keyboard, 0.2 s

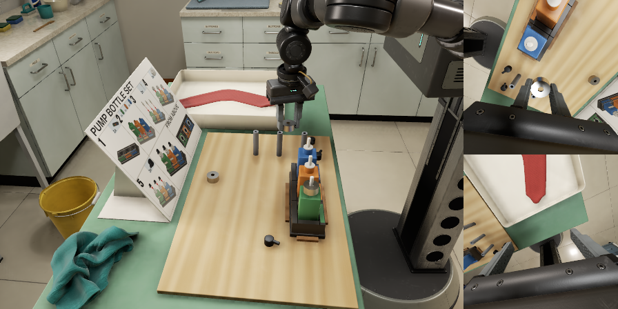R 190 395 1204, 0 100 0, 34 0 94, 110. L 128 498 812, 0 100 1, -98 0 -17, 33. Camera 668, -2 59 81, 100 4 0

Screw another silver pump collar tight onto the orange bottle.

L> d11 r12 s38 q22 x4
